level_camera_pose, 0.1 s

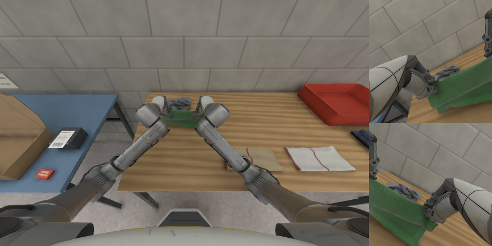R 84 476 517, -15 90 40, 2 -40 91, 3, tips 16 36 134, 27 54 136, 10 57 138, -11 53 132. L -102 476 517, 14 90 40, 3 40 -91, 4, tips 16 -35 135, 26 -54 136, 10 -57 138, -11 -53 132. Base. Head 0 49. Camera 623, 0 75 66, 100 0 0
R521619379485590540502460591003t500500500i500500500m500500500r500500500 L474619379514590540503540409004t500500500i500500500m500500500r500500500 B500500500 E500500

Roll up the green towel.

R526619379485590540502459591000t505536484i493479490m496484492r500499499 L479619379514590540503540409000t505461482i494521489m495517491r500501499
